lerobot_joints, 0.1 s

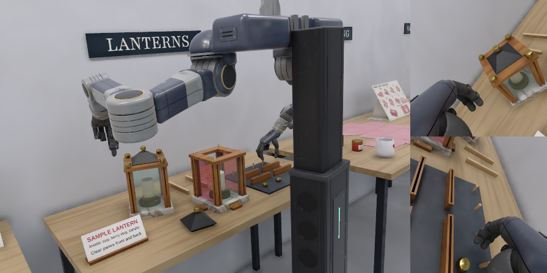R joints 81 62 -96 40 115 -68 -104, 395 -522 63, 0 0 -100, 62 78 0, 56, tips 15 11 125, 23 83 126, 7 82 125, -10 40 66, -21 39 59. L joints 94 81 -84 109 96 -63 -19, 412 340 326, 0 -1 -100, -85 52 0, 62, tips 15 -8 125, 24 -85 125, 6 -85 126, -10 -40 66, -21 -39 60. Torso joints 694. Base. Camera -525 884 591, 68 -70 -23, -73 -68 -8
{"right_j1.pos": 81.2, "right_j2.pos": 61.7, "right_j3.pos": -96.3, "right_j4.pos": 40.4, "right_j5.pos": 115.3, "right_j6.pos": -68.4, "right_j7.pos": -103.9, "right_grip.pos": 58, "right_thumb_x.pos": 15.3, "right_thumb_y.pos": 11.2, "right_thumb_z.pos": 124.5, "right_index_x.pos": 23.3, "right_index_y.pos": 82.5, "right_index_z.pos": 125.8, "right_middle_x.pos": 6.9, "right_middle_y.pos": 82.0, "right_middle_z.pos": 125.1, "right_ring_x.pos": -9.7, "right_ring_y.pos": 40.1, "right_ring_z.pos": 65.9, "right_little_x.pos": -21.4, "right_little_y.pos": 39.4, "right_little_z.pos": 59.5, "left_j1.pos": 94.4, "left_j2.pos": 81.2, "left_j3.pos": -84.0, "left_j4.pos": 109.2, "left_j5.pos": 95.5, "left_j6.pos": -63.1, "left_j7.pos": -19.4, "left_grip.pos": 65, "left_thumb_x.pos": 14.8, "left_thumb_y.pos": -7.9, "left_thumb_z.pos": 124.7, "left_index_x.pos": 23.9, "left_index_y.pos": -85.1, "left_index_z.pos": 125.4, "left_middle_x.pos": 6.1, "left_middle_y.pos": -85.3, "left_middle_z.pos": 125.5, "left_ring_x.pos": -9.8, "left_ring_y.pos": -40.0, "left_ring_z.pos": 66.1, "left_little_x.pos": -20.9, "left_little_y.pos": -39.3, "left_little_z.pos": 59.6, "t1.pos": 694.2, "forward.pos": 0.0, "left.pos": 0.0, "turn_left.pos": 0.0}

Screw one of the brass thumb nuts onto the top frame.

{"right_j1.pos": 80.6, "right_j2.pos": 60.8, "right_j3.pos": -96.0, "right_j4.pos": 38.9, "right_j5.pos": 115.1, "right_j6.pos": -68.3, "right_j7.pos": -105.1, "right_grip.pos": 49, "right_thumb_x.pos": 15.3, "right_thumb_y.pos": 17.2, "right_thumb_z.pos": 124.5, "right_index_x.pos": 23.3, "right_index_y.pos": 76.5, "right_index_z.pos": 125.8, "right_middle_x.pos": 5.9, "right_middle_y.pos": 76.0, "right_middle_z.pos": 125.0, "right_ring_x.pos": -9.7, "right_ring_y.pos": 40.1, "right_ring_z.pos": 65.9, "right_little_x.pos": -20.9, "right_little_y.pos": 39.5, "right_little_z.pos": 58.9, "left_j1.pos": 94.3, "left_j2.pos": 81.2, "left_j3.pos": -84.0, "left_j4.pos": 109.2, "left_j5.pos": 95.5, "left_j6.pos": -63.1, "left_j7.pos": -19.4, "left_grip.pos": 65, "left_thumb_x.pos": 14.9, "left_thumb_y.pos": -7.4, "left_thumb_z.pos": 124.7, "left_index_x.pos": 23.9, "left_index_y.pos": -85.3, "left_index_z.pos": 125.4, "left_middle_x.pos": 6.0, "left_middle_y.pos": -85.5, "left_middle_z.pos": 125.6, "left_ring_x.pos": -9.9, "left_ring_y.pos": -39.9, "left_ring_z.pos": 65.8, "left_little_x.pos": -21.3, "left_little_y.pos": -39.3, "left_little_z.pos": 58.9, "t1.pos": 694.1, "forward.pos": 0.0, "left.pos": 0.1, "turn_left.pos": 0.0}
